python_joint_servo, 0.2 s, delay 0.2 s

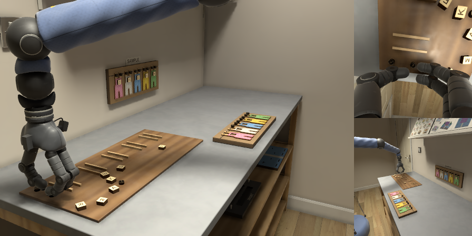R joints 86 -7 -113 47 -71 11 -41, 913 156 30, 0 -1 -100, -99 -13 1, 15, tips 0 -20 159, 15 18 160, -15 18 160. Torso joints 772. Base. Camera 283 590 418, 50 -82 -28, -85 -52 1
arm.servo_j([1.497, -0.120, -1.966, 0.828, -1.236, 0.198, -0.707])
arm.gripper.move(0.015)
arm.move_thumb(0.000, -0.020, 0.159)
arm.move_index(0.015, 0.018, 0.160)
arm.move_middle(-0.015, 0.018, 0.160)
torso.move(0.772)
base.move(0.000, 0.000, 0.000)

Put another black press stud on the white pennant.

arm.servo_j([1.488, -0.125, -1.971, 0.816, -1.229, 0.196, -0.711])
arm.move_middle(-0.015, 0.017, 0.160)
